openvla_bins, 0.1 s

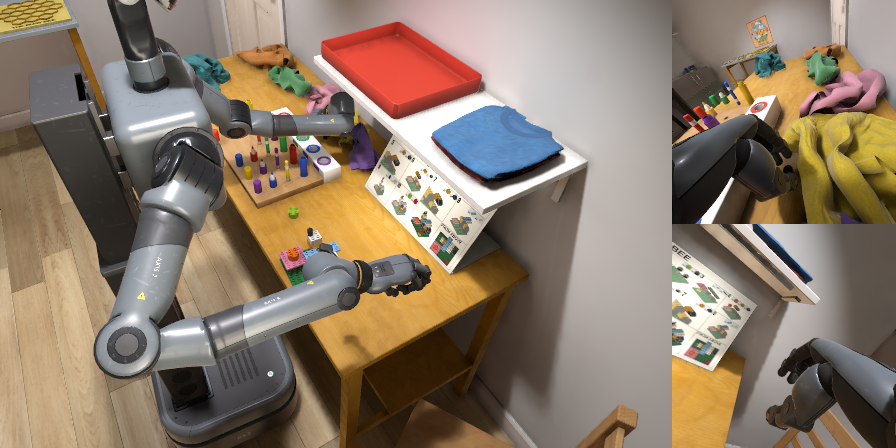R 151 129 1023, 44 51 74, 85 -49 -18, 44, tips 17 16 124, 26 77 125, 6 77 125, -13 40 67. L -38 -334 1718, 13 46 88, 88 35 -32, 22, tips 17 -28 124, 25 -66 125, 6 -66 125, -13 -40 66. Base. Camera 1045, 1 -69 -72

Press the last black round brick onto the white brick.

128 128 128 128 128 128 119 128 128 128 128 128 128 128 128 128 128 128 128 128 130 130 128 128 128 56 128 128 128 128 128 128 128 128 128 128 128 128 128 128 128
